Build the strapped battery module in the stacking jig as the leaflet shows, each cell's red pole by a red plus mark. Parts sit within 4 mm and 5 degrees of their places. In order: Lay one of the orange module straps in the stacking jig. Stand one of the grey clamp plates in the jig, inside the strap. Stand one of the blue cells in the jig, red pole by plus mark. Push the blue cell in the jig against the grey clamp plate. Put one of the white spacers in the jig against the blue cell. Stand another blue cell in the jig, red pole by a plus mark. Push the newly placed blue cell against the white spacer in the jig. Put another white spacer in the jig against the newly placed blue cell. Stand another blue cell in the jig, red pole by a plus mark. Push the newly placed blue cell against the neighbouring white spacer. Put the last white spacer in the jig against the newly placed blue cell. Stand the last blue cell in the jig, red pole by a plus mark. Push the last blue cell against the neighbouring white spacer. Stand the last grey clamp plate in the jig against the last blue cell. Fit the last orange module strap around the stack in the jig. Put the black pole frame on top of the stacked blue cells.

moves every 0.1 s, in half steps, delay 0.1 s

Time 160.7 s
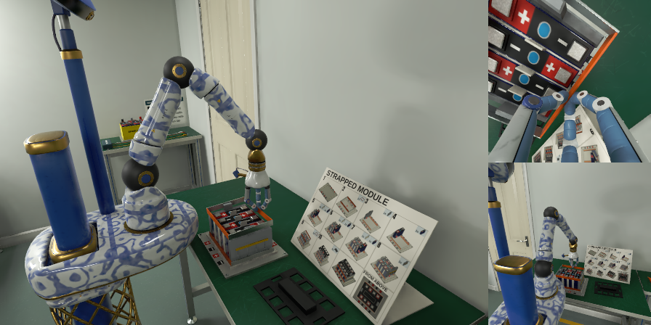C520 R502633498499600499589501545000t500491645i504504645m495504644e445512495

R502508502500500502500
R502508500499500504500
R504510499499500504500
R502508500
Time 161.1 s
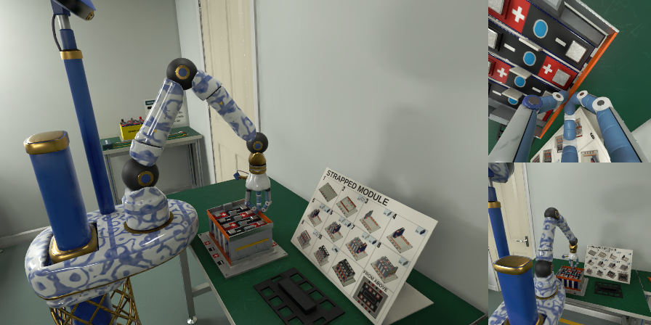C520 R502636498498600499589503545000t500491645i504504645m495504644e448514497

hold
hold
Rt500514492i483489487m516490488
Rt500499500i499500500m501500500
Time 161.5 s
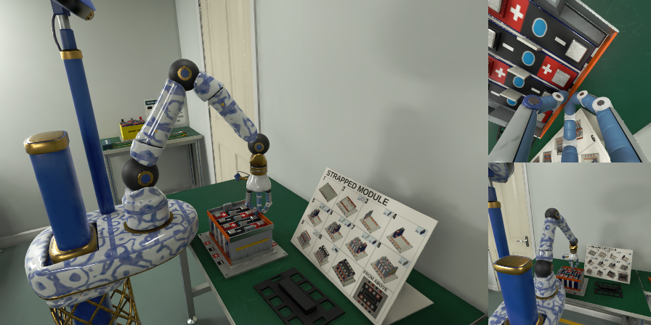C520 R502636498497600499589503545000t500491645i504504645m494504645e449514497

Ri501500500m499500500
Rt500499500i501501500m499501500
Rt500499499i501501499m499501499
Rt500498499i502501499m499501499
